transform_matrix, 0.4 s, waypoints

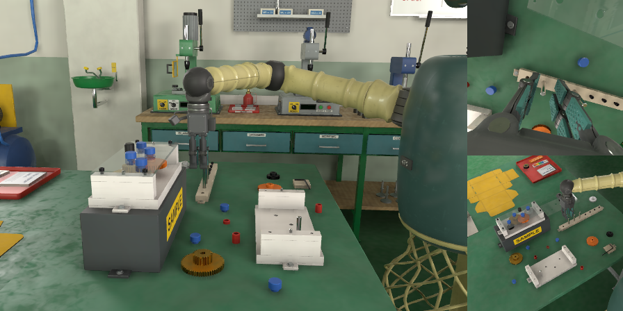R 758 -154 952, -1 0 -100, -12 -99 0, 31. Base. Camera 761 1029 1271, -9 -97 -25, -100 8 2
matrix: 0.993 -0.121 -0.008 0.758 -0.121 -0.993 0.001 -0.154 -0.008 0.000 -1.000 0.952; gripper: 0.031
base: 0.000 0.000 0.000

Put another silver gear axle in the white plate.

matrix: 0.993 -0.121 -0.007 0.758 -0.121 -0.993 0.000 -0.155 -0.007 0.001 -1.000 0.926; gripper: 0.026
